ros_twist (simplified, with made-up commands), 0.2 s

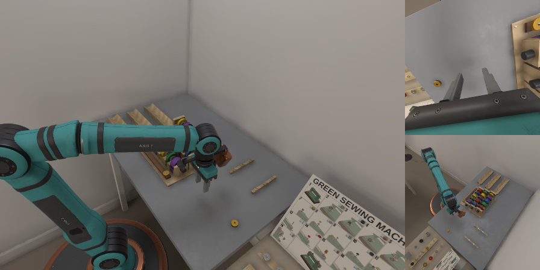R 446 -3 104, 0 0 -100, -29 96 0, 44. Camera 246 -585 811, 24 76 -61, 96 -26 6

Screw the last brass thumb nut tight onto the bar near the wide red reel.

twist: {linear: {x: 0.079, y: -0.104, z: -0.019}, angular: {x: -0.01, y: -0.01, z: 1.84}}
gripper: {position: 0.044}
